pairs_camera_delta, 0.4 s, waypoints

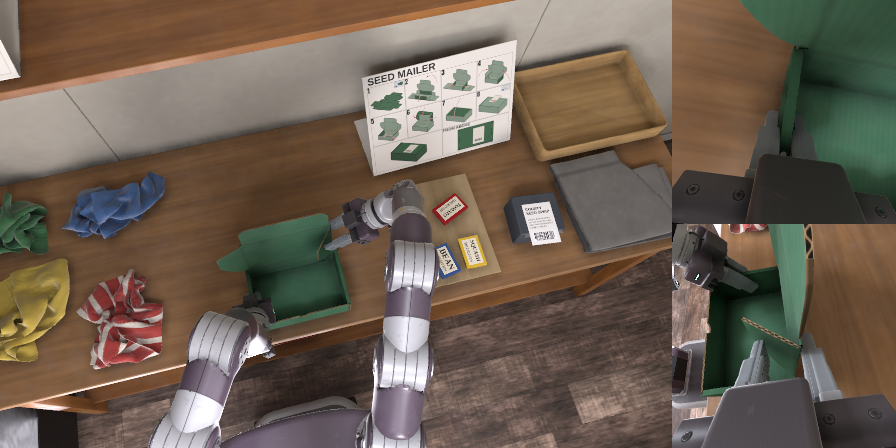R -16 32 1292, -76 40 52, -25 -91 33, 35. L -209 190 1368, -15 -26 95, 97 -22 10, 13. Base. Camera 1390, 0 -37 -93

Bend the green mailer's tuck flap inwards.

R: position x=+44 y=-23 z=-29 rotation rx=+0.0 ry=-0.1 rz=+0.1 grip=-1 | L: position x=+0 y=+0 z=+0 rotation rx=+0.0 ry=+0.0 rz=+0.1 grip=-5 | base forward=+0 left=+0 turn_left=+0.0
